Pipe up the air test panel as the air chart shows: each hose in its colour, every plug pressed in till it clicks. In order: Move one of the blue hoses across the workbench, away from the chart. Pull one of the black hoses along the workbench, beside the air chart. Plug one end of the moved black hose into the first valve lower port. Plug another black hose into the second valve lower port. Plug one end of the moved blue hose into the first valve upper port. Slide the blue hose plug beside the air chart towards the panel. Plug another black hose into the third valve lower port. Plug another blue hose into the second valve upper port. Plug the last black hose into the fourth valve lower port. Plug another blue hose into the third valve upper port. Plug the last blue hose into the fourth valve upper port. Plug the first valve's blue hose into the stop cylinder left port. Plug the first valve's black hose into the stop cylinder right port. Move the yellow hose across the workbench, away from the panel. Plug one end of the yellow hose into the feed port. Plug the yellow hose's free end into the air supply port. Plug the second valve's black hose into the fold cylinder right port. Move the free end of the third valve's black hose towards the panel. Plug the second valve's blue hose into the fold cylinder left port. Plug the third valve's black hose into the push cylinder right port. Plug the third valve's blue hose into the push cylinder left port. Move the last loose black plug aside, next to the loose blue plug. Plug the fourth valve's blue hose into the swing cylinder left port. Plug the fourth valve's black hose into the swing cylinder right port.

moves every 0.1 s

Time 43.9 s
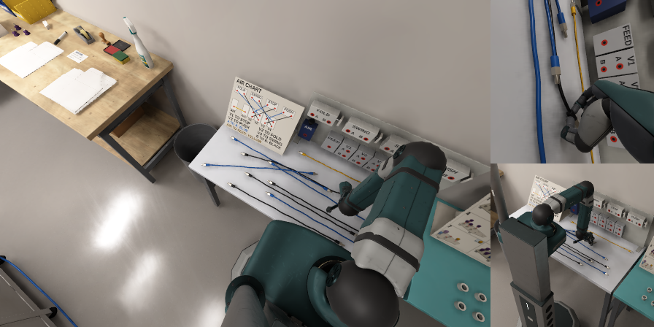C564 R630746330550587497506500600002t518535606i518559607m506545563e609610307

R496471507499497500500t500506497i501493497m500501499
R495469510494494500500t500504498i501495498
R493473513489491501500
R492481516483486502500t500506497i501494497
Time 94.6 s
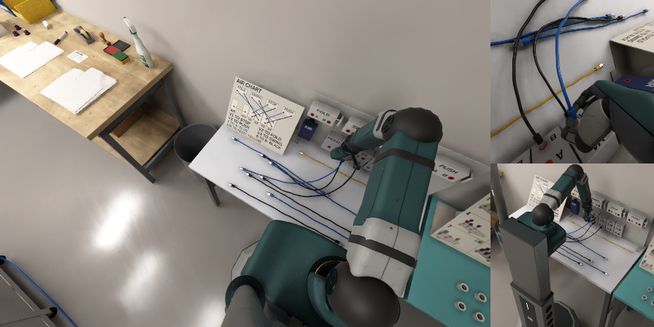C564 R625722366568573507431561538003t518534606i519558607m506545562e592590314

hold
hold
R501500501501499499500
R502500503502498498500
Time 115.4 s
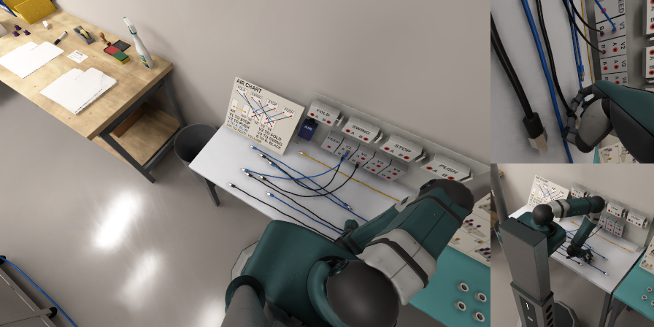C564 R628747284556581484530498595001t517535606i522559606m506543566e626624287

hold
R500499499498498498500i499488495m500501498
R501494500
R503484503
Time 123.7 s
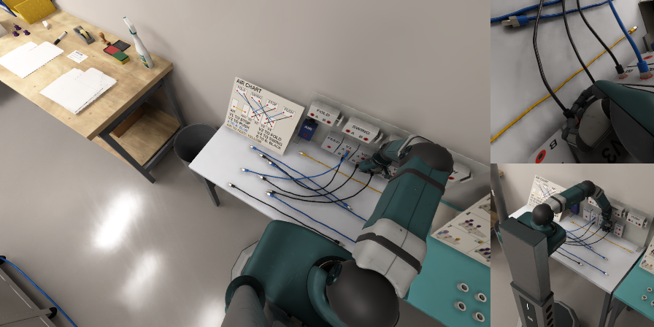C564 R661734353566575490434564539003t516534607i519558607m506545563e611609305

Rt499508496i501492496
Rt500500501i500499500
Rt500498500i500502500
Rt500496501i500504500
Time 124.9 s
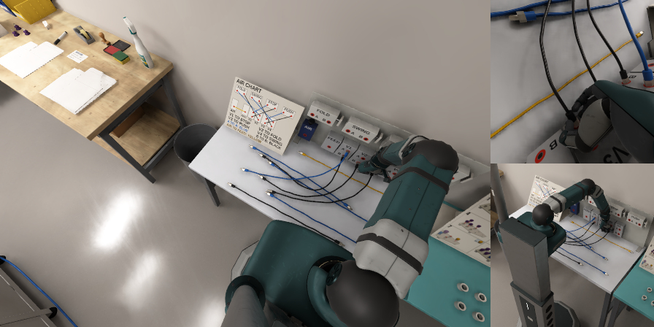C564 R661734352570572497434565537010t517529607i518565607m506543578e611606305

R498500496503495496500m500500497
R499500499501497498500m500500497
R501500501m500500498
hold
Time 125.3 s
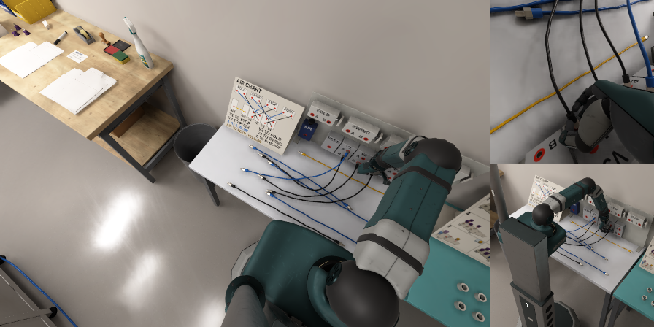C564 R661734352572569502435567535011t517529607i518565607m506544575e611605305

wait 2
Rt501505500i500496501
hold
Ri500495500
Rt500499500i501494500
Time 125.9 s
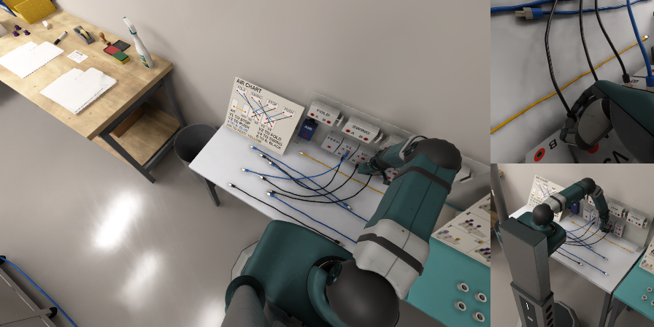C564 R661734352572569502435567535005t518533607i518561608m506543574e611605305

Rt500497500
Rt500503497i501495497m500500499
Rt501510495i502492494m500500497
Rt502514493i503488491
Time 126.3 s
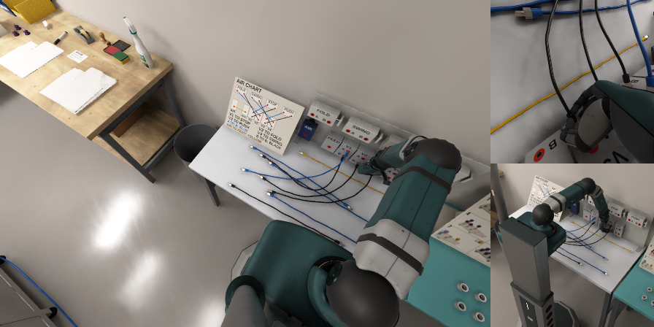C564 R661734352572569502435567535003t518533606i519558607m506544573e611605305

Ri502488493m500500497
Rt501514494i499487493m500500497
R498501499500500500500m500500497
R499500499i500487493m500500497
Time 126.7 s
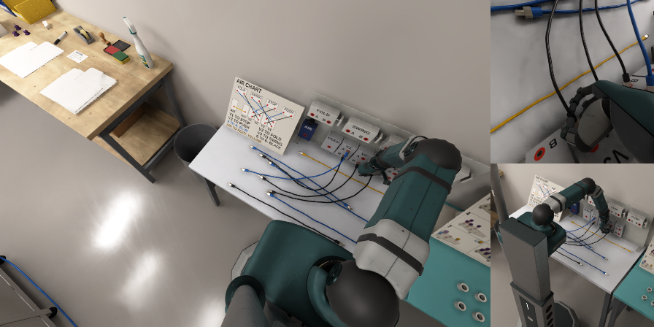C564 R661734352573569502435567536001t518534606i524556607m506544569e611605305

Rt501514493m500500497
R499500500
R501499503m500500497
R502498504
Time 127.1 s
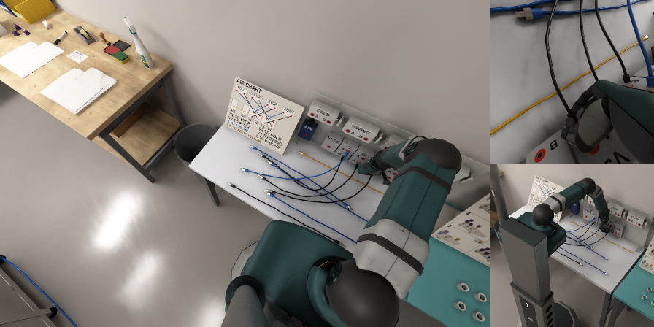C564 R661734352572569502435567536002t517534606i518557608m507544566e611605305

R503497504
R504497505m500501498
R504497506
R505498507
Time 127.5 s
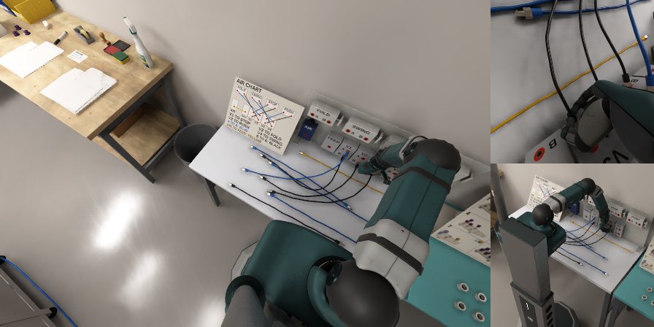C564 R661734352572569502435567535002t518534606i518558608m507545563e611605305

R505498507
R505498507
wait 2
R505497507
R506497507
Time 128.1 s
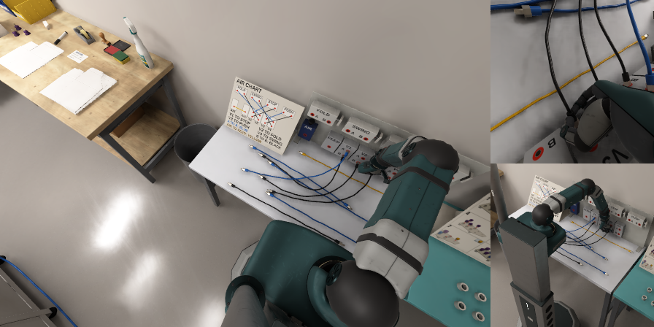C564 R661734353572569502435567535002t520535606i518558608m507545563e611606305

R506496507
R507496508
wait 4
R505497508
R505497509
hold
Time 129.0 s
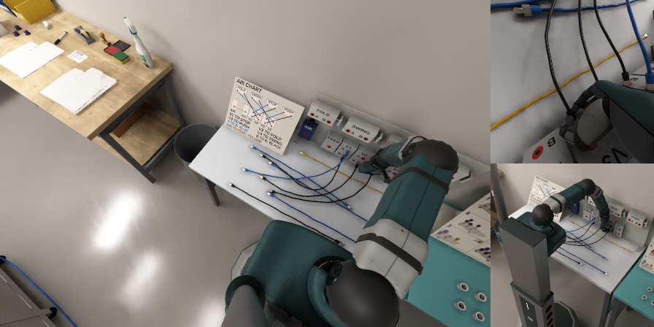C564 R662734354572569502435567535001t521535605i519558608m507545563e611606306

hold
R505496509
R505495508501500499500
R505494508
hold
R505494508
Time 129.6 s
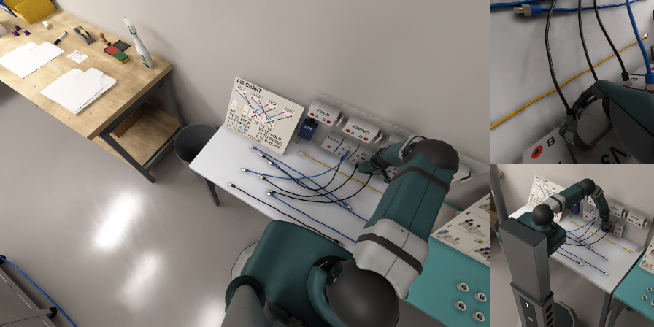C564 R662734353572569502435567535001t521535605i519558608m507545563e611606305

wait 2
R506495508
R507496507
hold
R508497507
hold
R507497507501501500500
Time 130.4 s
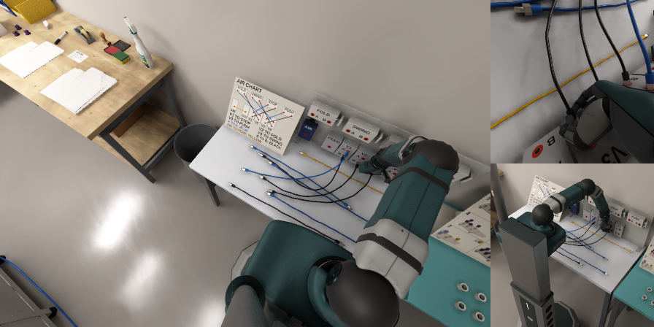C564 R662734353572569502435567535001t521536605i519559608m507545563e611606305

hold
hold
R503498503
R500499501
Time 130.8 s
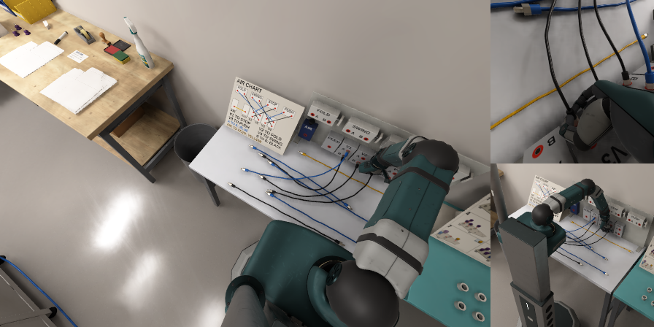C564 R662734353572569502435567535001t521536605i518559608m507545563e611606305

R500500500
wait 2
Rt499509495i502489493
Rt500503498i501496498
R501499501500500500500t500499500i500501500
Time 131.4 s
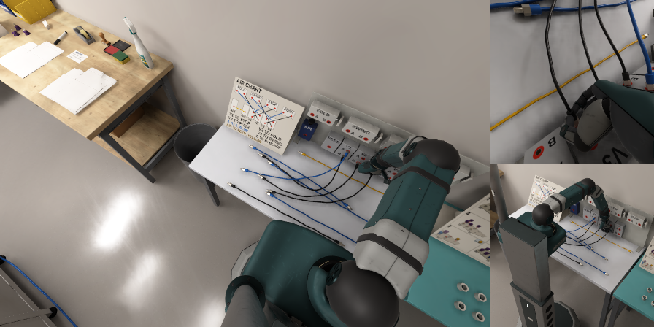C564 R662734353572569502435567536002t520535605i518559608m507545563e611605305

Rt500497501i500503500
R501500501t500496501i500505500
Rt498494501i499506499m500499505
Rt498496500m500498507
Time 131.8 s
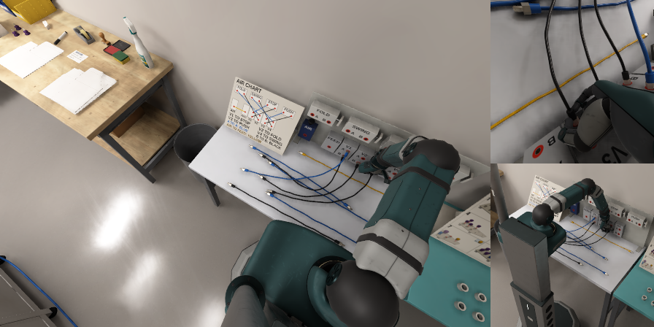C564 R662734353572569502435567536010t519530606i518565608m507544566e611606305

Rt498498500i499501499m500499508
Ri500499500m500500506
R497500497m500501504
R495501494
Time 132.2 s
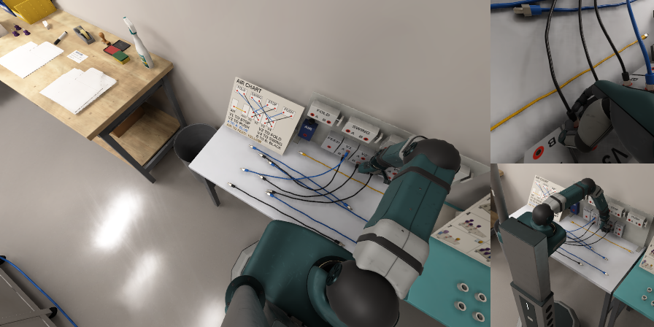C564 R661734352572569502435567536011t518529606i517565608m507543573e611605305

hold
R500500499m500500501
hold
Rt500505500i501495500
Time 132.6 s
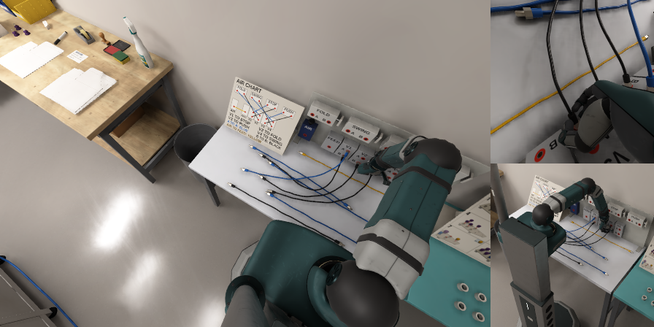C564 R661734351572569502435567536011t518529606i517565608m507544574e611605305

hold
Ri501495500
Ri501495500
Rt499497500i500495500
Rt500500499i500498498
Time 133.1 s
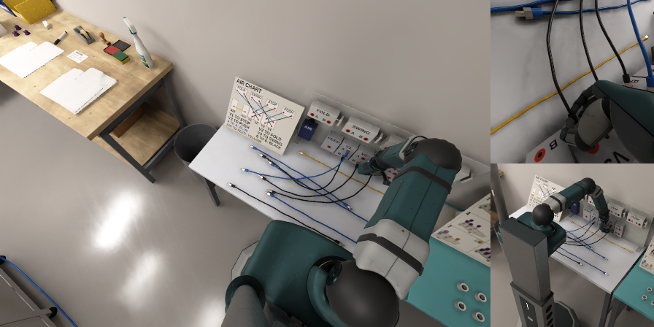C564 R661734351572569502435567536005t518531606i518558609m507544574e611605305

Rt501507496i501493495m500500498
Rt501513494i502489492m500500497
Rt501512494i502488493m500500497
Rt501513494i503486492m500500497
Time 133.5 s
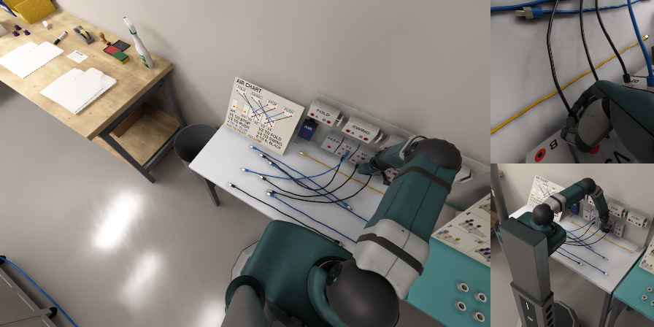C564 R661734351572569502435567536002t518534605i518558607m507544571e611605305

Rm500500497
Rm500500497
Rm500500497
R500499501
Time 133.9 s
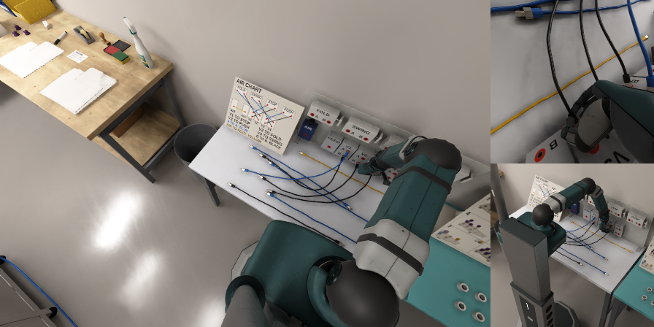C564 R661734351572569502435567536001t518534606i518558608m507544567e611605305

R501498502m500500497
R502497504
R503497505m500500497
R504496506
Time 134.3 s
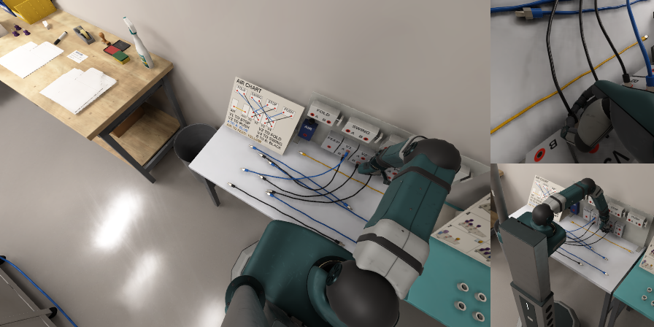C564 R661734352572569502435567535001t519535606i518558608m507544564e611605305

R505496507
R505496508m500501499
R506496509
R506497509
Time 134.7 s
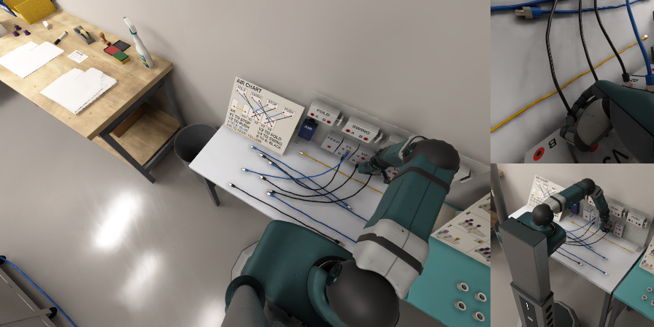C564 R661734353572569502435567535002t520535605i518558608m507545563e611606305

hold
hold
R506497509
R507497509
R508497509
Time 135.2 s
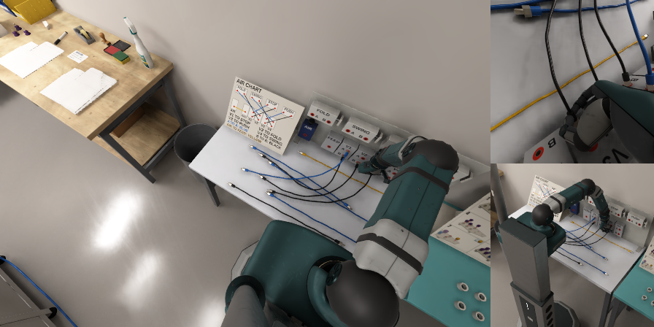C564 R662734353572569502435567535002t521535605i518558608m507545563e611606306

R508497509
hold
hold
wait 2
R508496509
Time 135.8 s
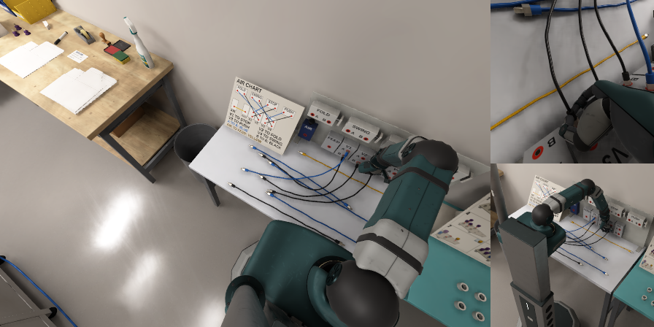C564 R662734354572569502435567535001t521535605i518558608m507545563e611606305

hold
hold
R508496508
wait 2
R507495508
R507494508
hold
R507493508
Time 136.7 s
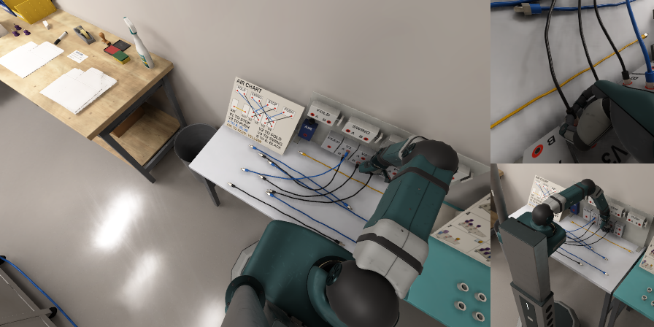C564 R662734354572569502435567535001t521536605i518559608m507545563e611607305

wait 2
R507494507
R508495507
R509496506501501499500
R509496506
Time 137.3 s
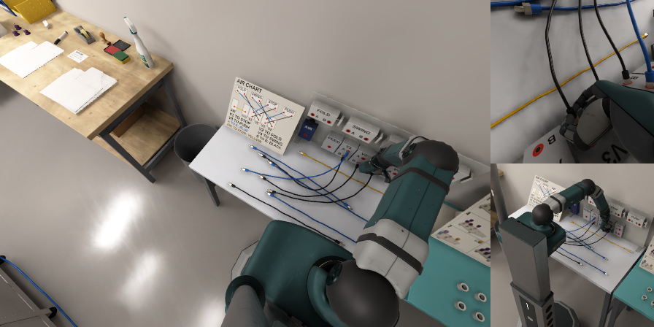C564 R663733353572569502435567535000t521537604i518560608m507545563e612606305

R509497506
hold
hold
R505496502
R502496497501501500500
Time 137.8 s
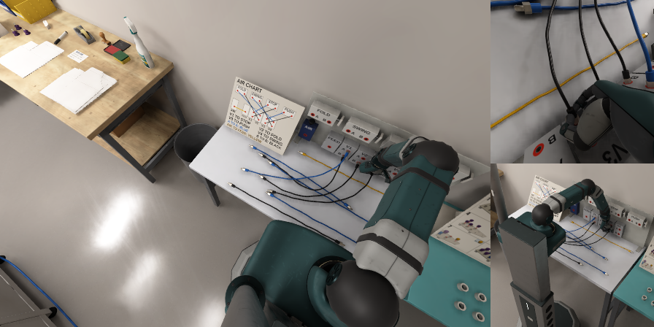C564 R663733353572569502435567535000t521537604i518560608m507545563e612606305

R499497492500501500500
R495498489499499501500
R491500489496497502500
R489501490494495503500
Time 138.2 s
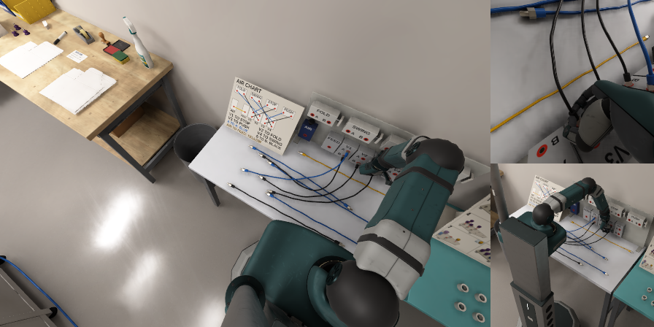C564 R661733350572569502434567533000t516537605i518560609m507545563e611604303

R490501491495496503500t504511494
hold
Rt503512494i503486492
Rt501509496i503488493
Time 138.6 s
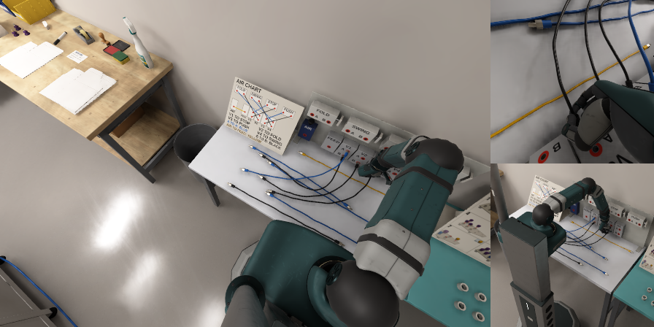C564 R660734349570571501431567528000t519539604i519555607m507545563e611604304

Ri503487492
R495499496t501511494i503486491
R493498491500500500500t501512494
R488497483i503485490
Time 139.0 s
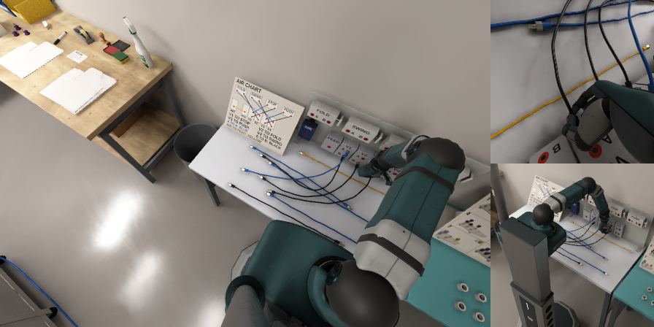C564 R659733348570571501432567529000t518539605i519555609m507545563e611603304

R482496474500501500500t501513493
R479494469501503500500i503484490
R483494472502506500500
R485497472505513500500
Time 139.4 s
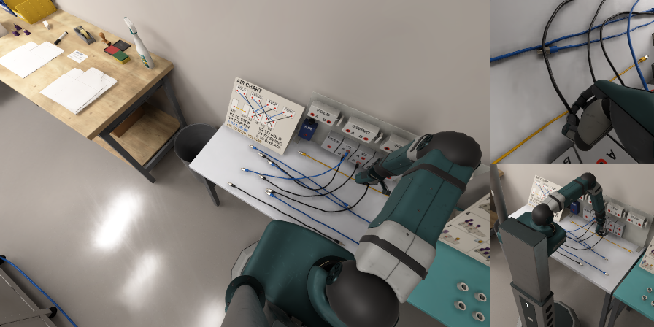C564 R652731337570571499433567533000t519539605i519554609m507545563e611595303

R485497470508520500500
R486497468511525500500
R486497468513527500500
R487498470514528501500
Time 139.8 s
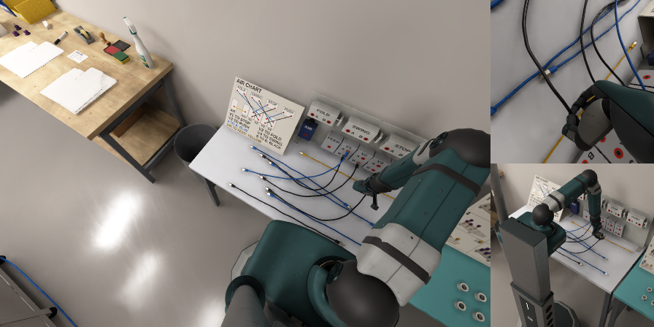C564 R646730324568572486450560563000t519539605i519554609m507545563e612589300

R487499470514528501500
R488499470514527502500
R488499471514525502500
R488500470515525502500
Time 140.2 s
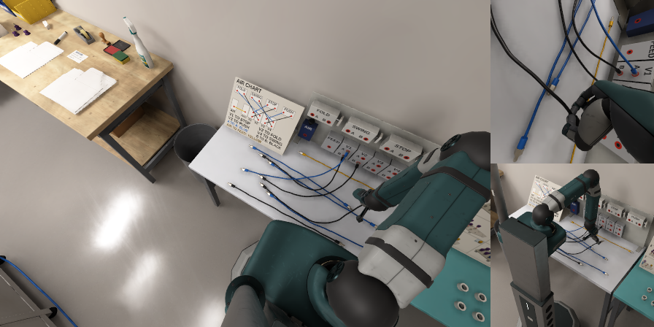C564 R640730311559578477479543588000t518539605i519554609m507545563e615587297

R487502469515526502500
R486504466516527503500
R486507464517527503500
R485512462517527502500
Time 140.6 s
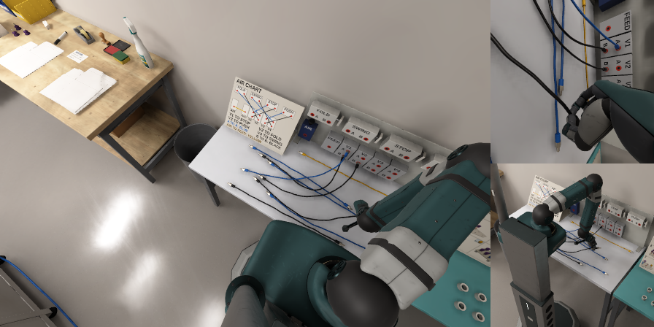C564 R633732297546585475515520597000t518539605i519554609m507545563e621592293

R485516463517526502500
R487519469514521501500
R490521476510515501500
R495522486505508500500t501511494i503487491
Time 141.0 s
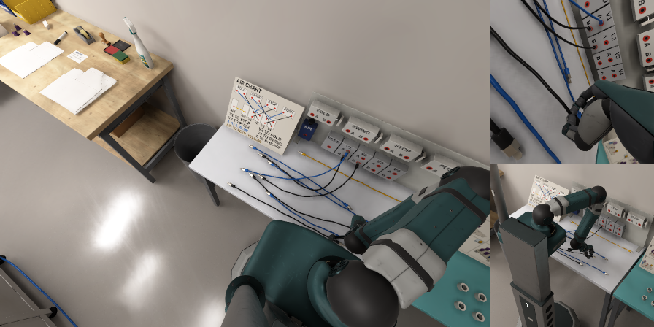C564 R628738286537591480542503591000t519539605i519553609m507545563e627608287

R498522494502503500500t500507497i502490494
R500518498t500505498i502493495
R500512500
R500505500500500500500
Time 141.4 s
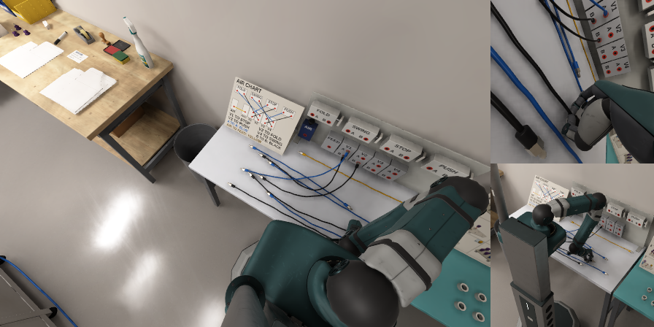C564 R627747283536591481546500589000t519539605i520553609m507545563e628617286

hold
Rt499506498i499492495
hold
Rt500505498
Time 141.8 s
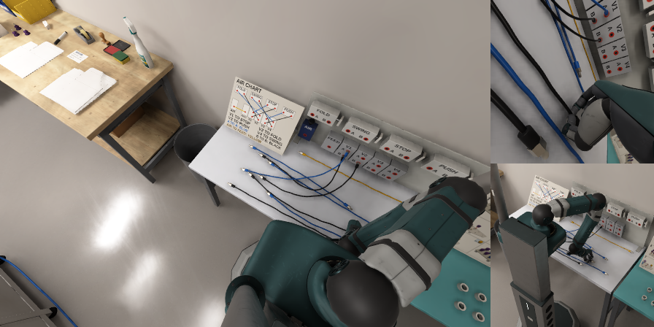C564 R627747283536591481547500588000t519539605i519554609m507545563e628617286

hold
hold
hold
hold
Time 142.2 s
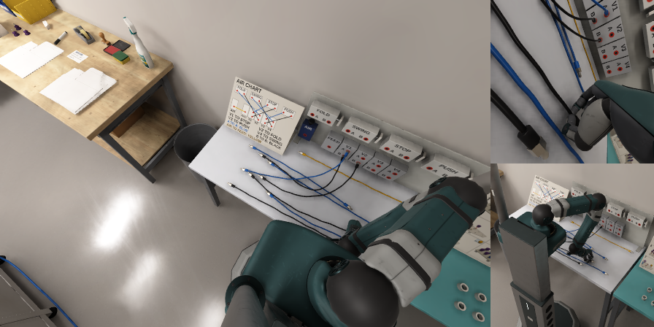C564 R627747283536591481547500589000t519539605i519553609m507545563e628617286

R500500500t499504499i501495496m500500501
Rt499497501i500504498m500498503
Rt498488501i498513499m500498507
Rt499487501i499513500m499499510
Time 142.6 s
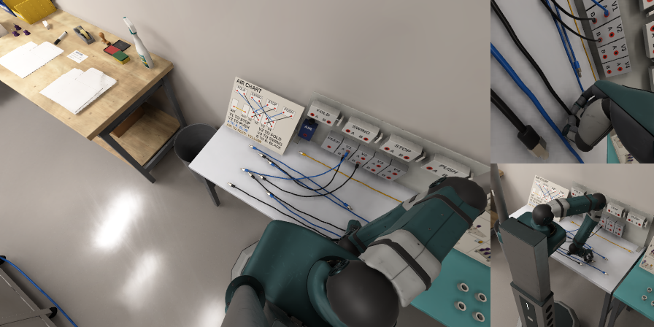C564 R627747283536591481547500589000t517535606i518558607m507543566e628617286

Rt499486501i498513500m499501508
Rt500490501i499507500
hold
Rt500499500
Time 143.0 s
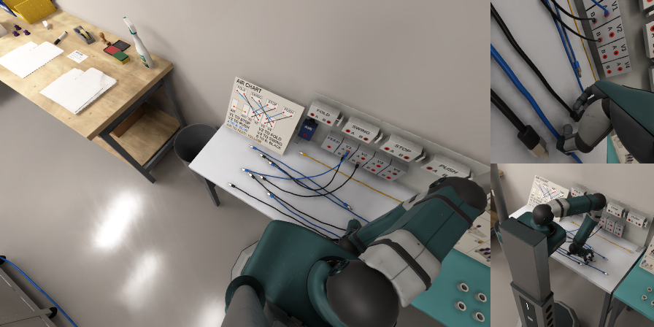C564 R627747283536591481547500589021t517521607i517570608m506544574e628617286

R500498500t500502500
R500493500t500503500
R502487499
R504480497499500499500
